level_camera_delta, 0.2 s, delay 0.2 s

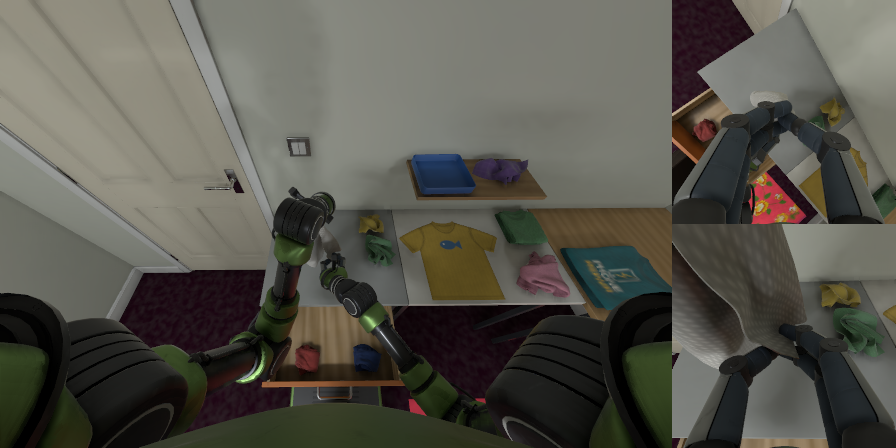R -10 751 370, -2 53 85, 100 -5 6, 0, tips 0 0 143, 12 3 146, -12 -2 145. L -63 535 386, -17 91 38, 64 -19 75, 0, tips 0 2 143, 12 0 145, -12 0 145. Base. Head 0 55. Camera 1738, 0 82 57, 100 0 0

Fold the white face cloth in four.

R525493494497481474500t500525482i500475486m500481488 L471525491498501496500t500476483i500520488m500520488 B500500500
